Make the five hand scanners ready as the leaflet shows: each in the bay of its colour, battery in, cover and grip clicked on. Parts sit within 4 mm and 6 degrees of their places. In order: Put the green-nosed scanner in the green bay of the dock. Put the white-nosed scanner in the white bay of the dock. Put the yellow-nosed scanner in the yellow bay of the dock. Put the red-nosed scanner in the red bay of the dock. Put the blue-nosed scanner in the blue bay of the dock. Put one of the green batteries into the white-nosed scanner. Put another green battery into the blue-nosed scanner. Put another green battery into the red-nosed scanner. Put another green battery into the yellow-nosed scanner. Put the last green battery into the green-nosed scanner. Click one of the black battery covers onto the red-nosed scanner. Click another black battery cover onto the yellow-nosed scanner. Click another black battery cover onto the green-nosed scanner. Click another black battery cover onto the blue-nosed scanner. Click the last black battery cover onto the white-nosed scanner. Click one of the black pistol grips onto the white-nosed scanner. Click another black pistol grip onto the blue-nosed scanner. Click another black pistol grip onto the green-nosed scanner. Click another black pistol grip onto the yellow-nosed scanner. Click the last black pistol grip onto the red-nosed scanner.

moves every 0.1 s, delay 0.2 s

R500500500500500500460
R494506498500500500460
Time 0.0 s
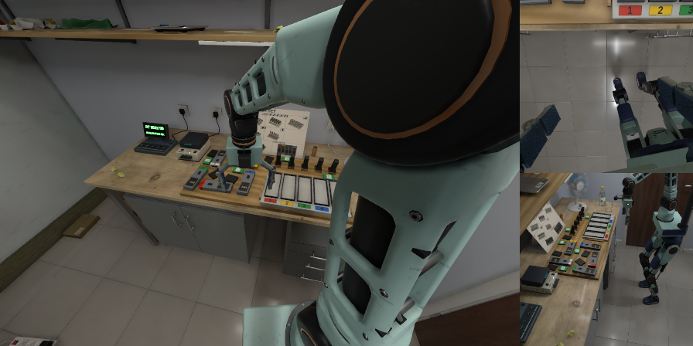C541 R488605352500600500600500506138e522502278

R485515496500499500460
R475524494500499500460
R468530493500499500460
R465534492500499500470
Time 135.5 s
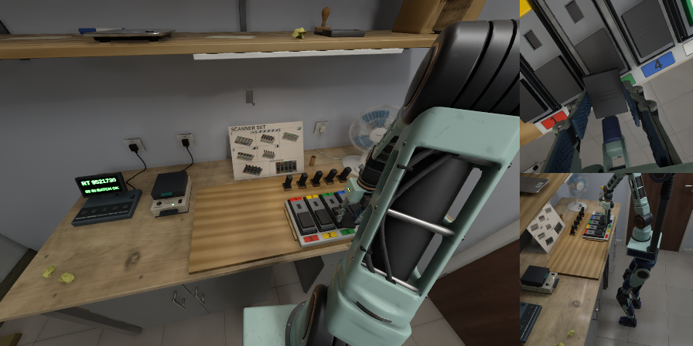C541 R586642349500600500600500495049e550510297

R527500499
R511500500
hold
hold
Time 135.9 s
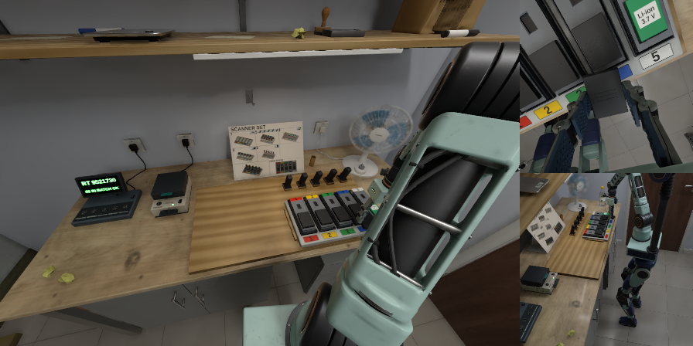C541 R604642348500600500600500499049e558514300

hold
B500499501
B500494504
B500488508
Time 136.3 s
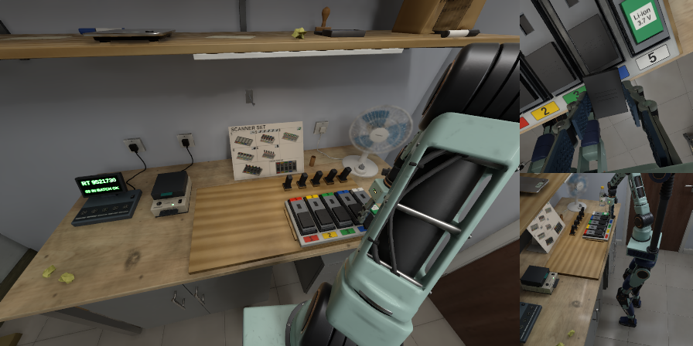C541 R604642348501600500600499499049e558514300

B501482513
B501477516
B501473520
B501470522
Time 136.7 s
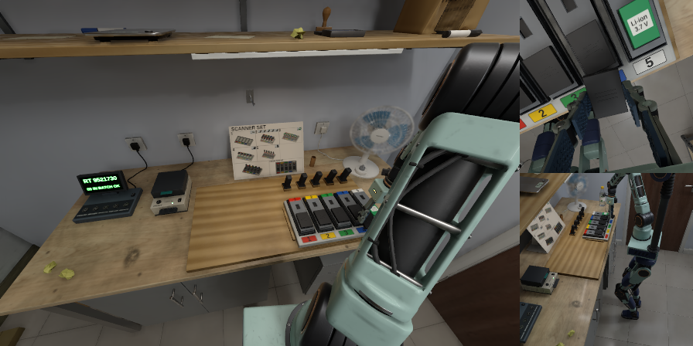C541 R604642348501600500600499499049e558514300

B502467524
B502465525
B502465525
B502466525
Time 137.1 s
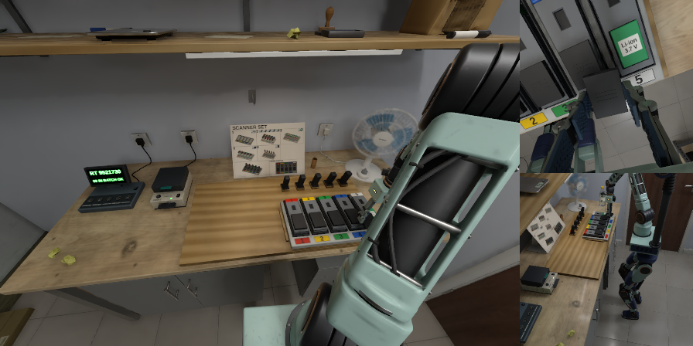C541 R604641348501600500600499499049e558514300

B502468523
B501470522
B501475518
B501479515
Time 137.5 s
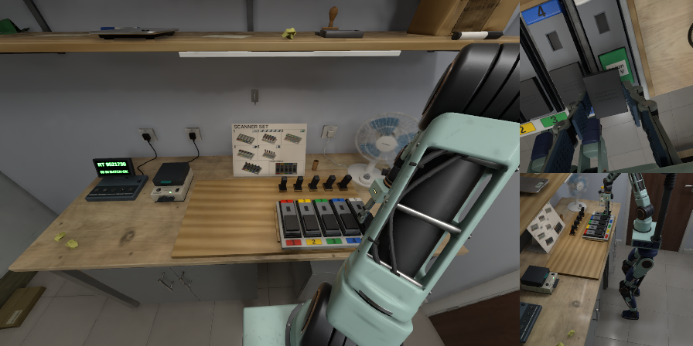C541 R604642348501600500600499499049e558514300

B501485511
B500490507
hold
hold
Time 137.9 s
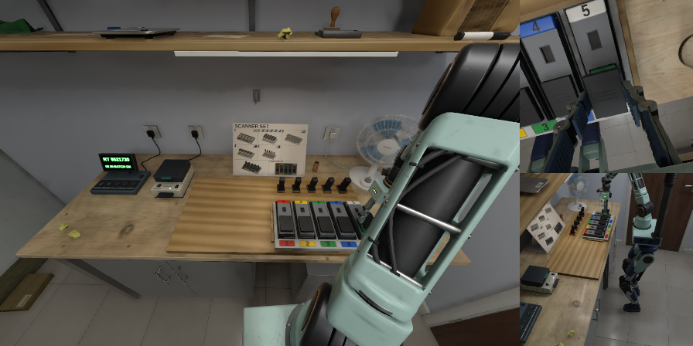C541 R604642348501600500600499499049e558514299

hold
hold
hold
R500512500
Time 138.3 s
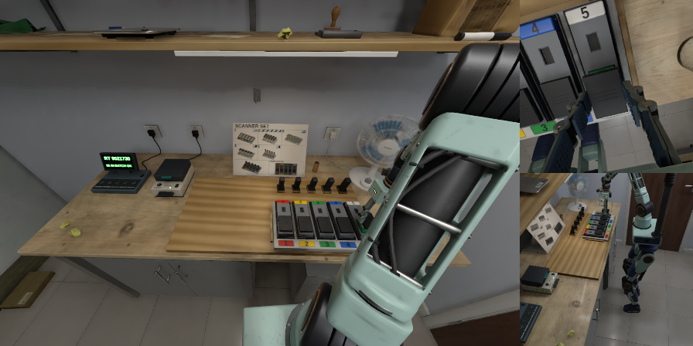C541 R604642348501600500600499499049e559514300

R500522500500500501500
R500519500
R500511500500500500500
R500508500
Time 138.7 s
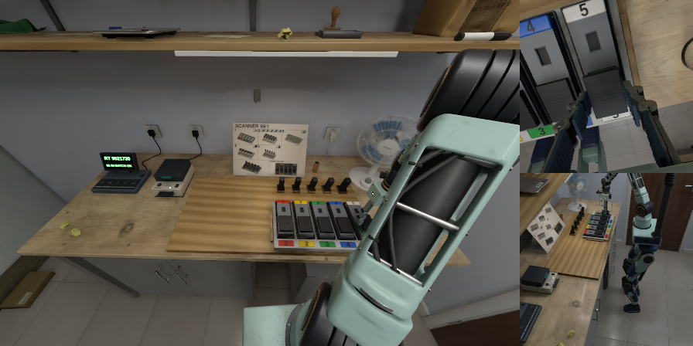C541 R604646348500600500600500499049e560516302

R500509500
R500511500
R500515500
R500515500
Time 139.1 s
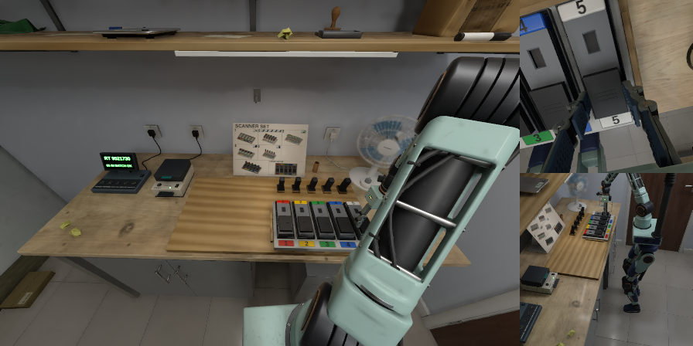C541 R605650348500600500600500499049e562517304

hold
hold
R500505500
R500496500
R500495500
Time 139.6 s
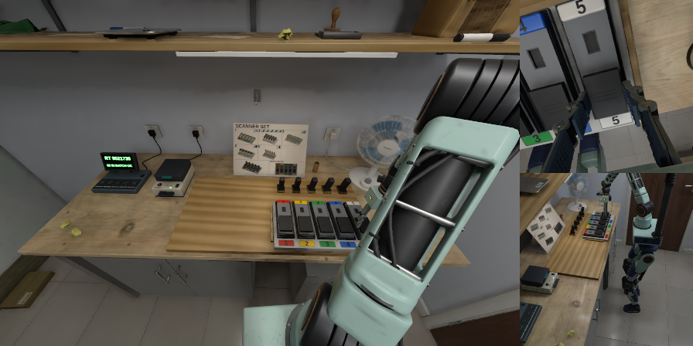C541 R605650349501600500600499499049e562518305

R500495500
hold
hold
R500502500
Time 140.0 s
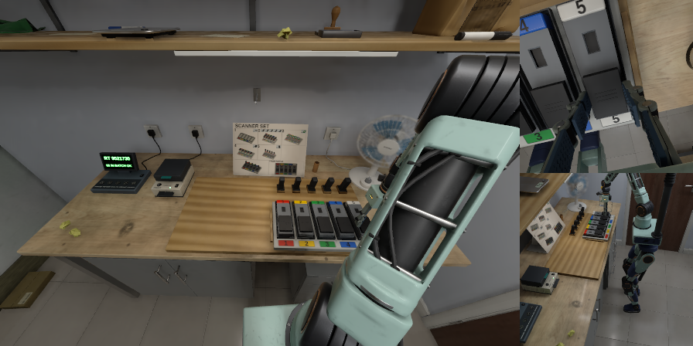C541 R604649348500600499600500499049e561517303

R500504500500500500510
hold
hold
R500500500
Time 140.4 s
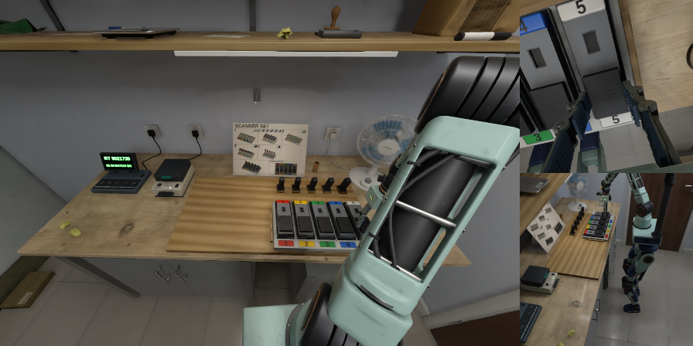C541 R604650348500600499600500499049e561517303

hold
hold
hold
R500490500
R500482503500500500479
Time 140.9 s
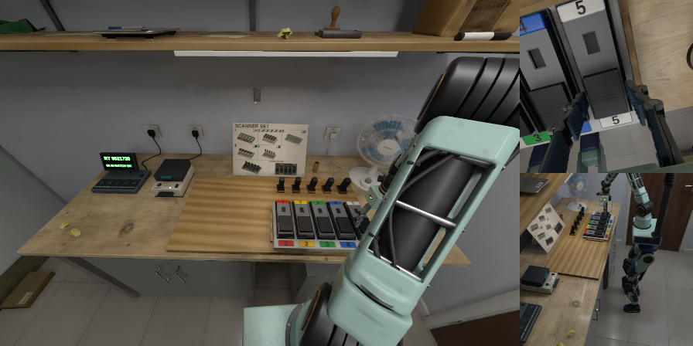C541 R604650348500600499600500499059e562517304

R500482517
R501487533
R501490544
R501491547
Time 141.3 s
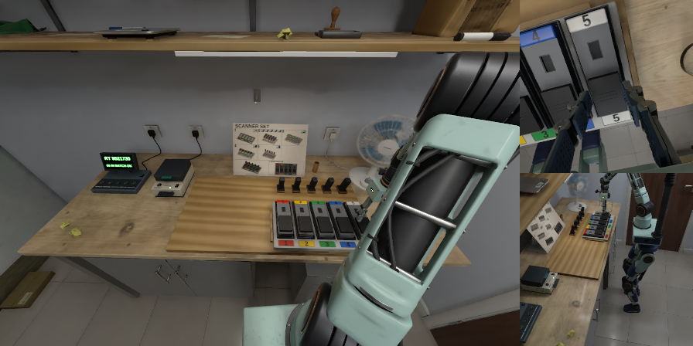C541 R604643353500600500600500499042e560516303

R501491548
R502491548
R502491548
R501492549
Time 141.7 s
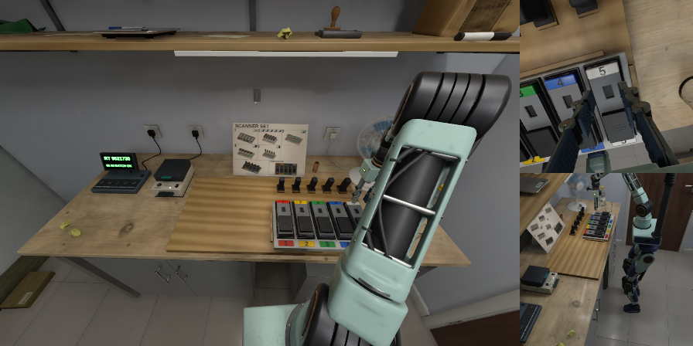C541 R605639373500600499600500499038e560522312

R501493549501499500500
R501495547
R502499540
R501504530
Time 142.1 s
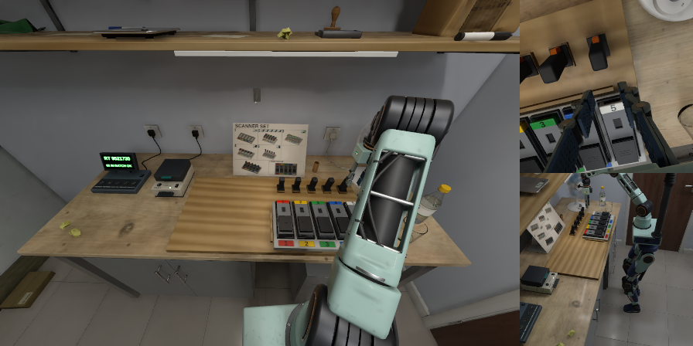C541 R605635395500600499600500499038e562534323

R500504517
R500501506
hold
hold
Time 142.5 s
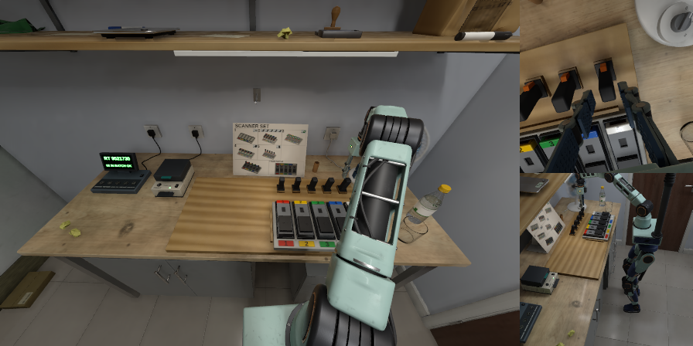C541 R605636405500600499600500499038e564545331

R501510500
R501520500
R501526500
R500523500
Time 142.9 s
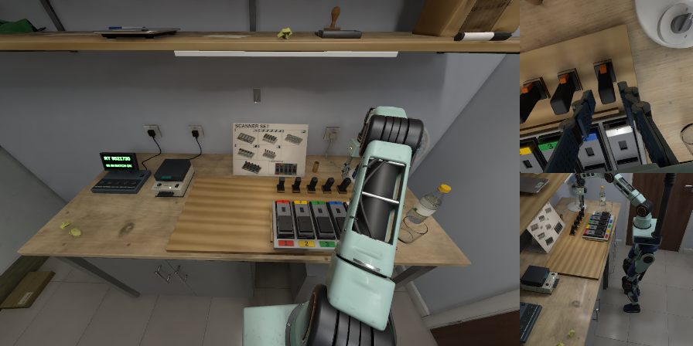C541 R606639406500600500600500499038e564546332

R500516500
R500508500
R500503500
hold
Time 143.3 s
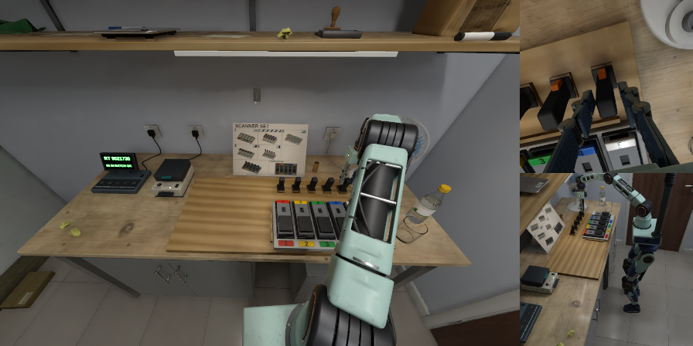C541 R606648406500600500600500499038e565549333

hold
R500500500500501500475
hold
hold
hold
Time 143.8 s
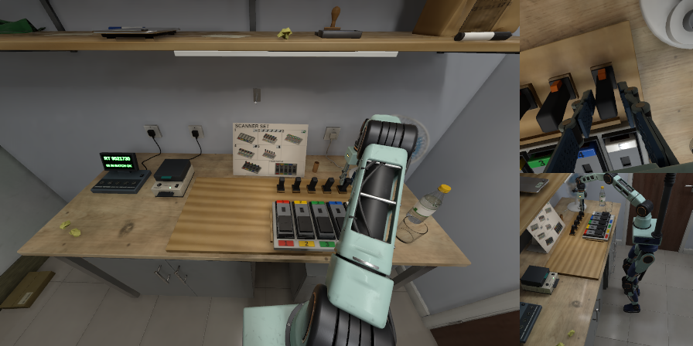C541 R606648406500600500600500499034e565549333

hold
hold
hold
hold
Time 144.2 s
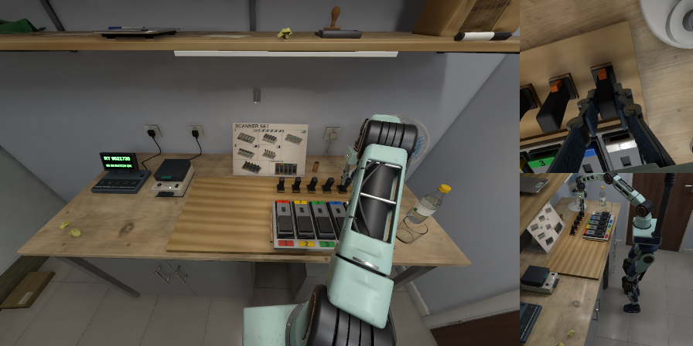C541 R606648406500600500600500499023e565549333

R500492500
R500478500
R500471490
R499476472
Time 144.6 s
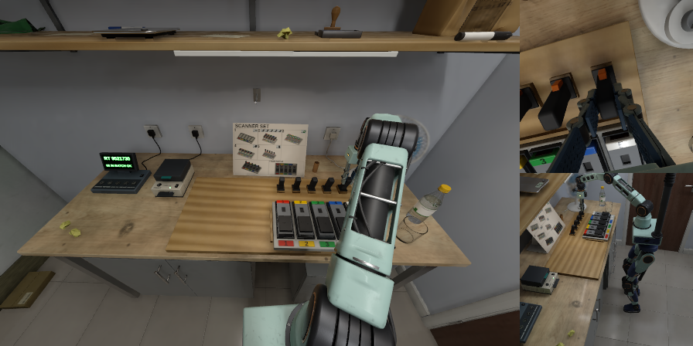C541 R606645406500600500600500499023e565549333

R499481456
R498482448
R498486446
R498493445
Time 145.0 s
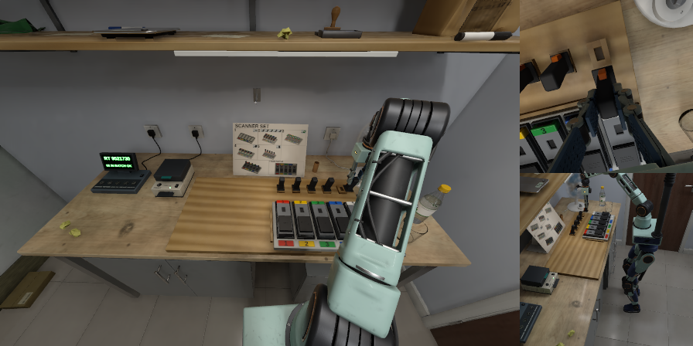C541 R606635392500600501600500499023e563535324

R498497449
R498498458
R499498472
R500499488
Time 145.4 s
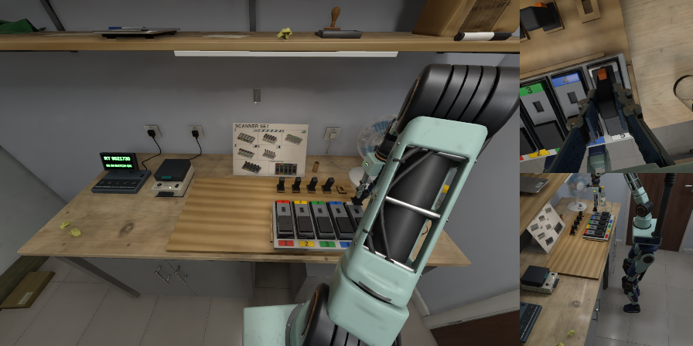C541 R605632369500600501600500499023e559520309

hold
R500501501
hold
hold
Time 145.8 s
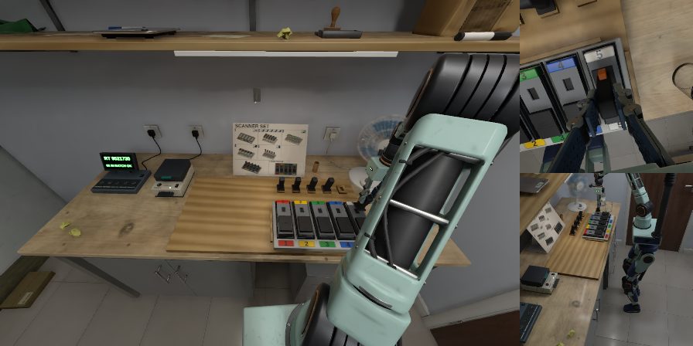C541 R605632364500600500600500499023e558517305

R500506500501499500500
R500511500
R500512500
R500509500
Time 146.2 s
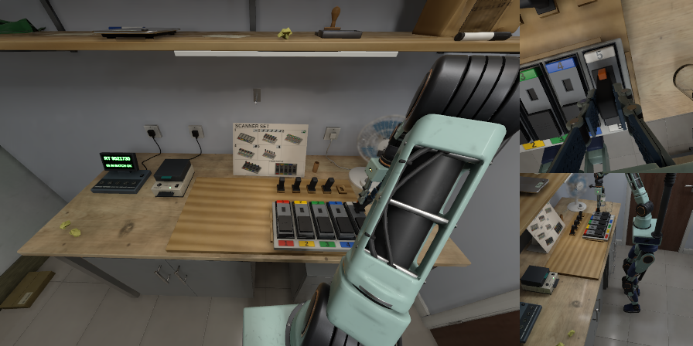C541 R605634364500600500600500500023e559517305

R500507500
R500506500
R500508500
R500509500
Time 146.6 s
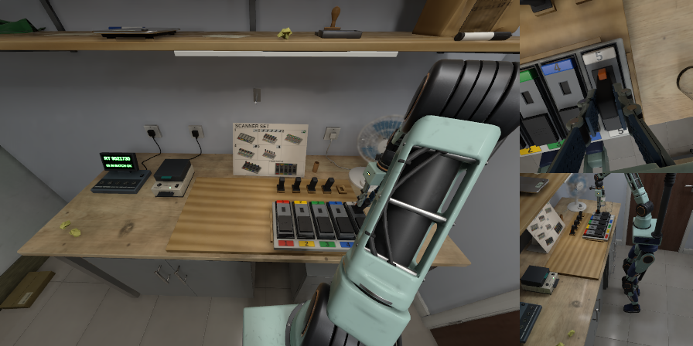C541 R605638364500600500600500500023e560518307

R500510500
R500514500
R500515500
hold
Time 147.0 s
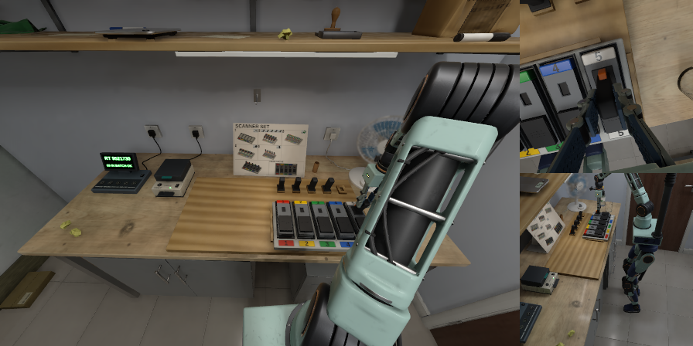C541 R605639365500600501600500500023e560519308

hold
R500505500
R500496500
R500495499
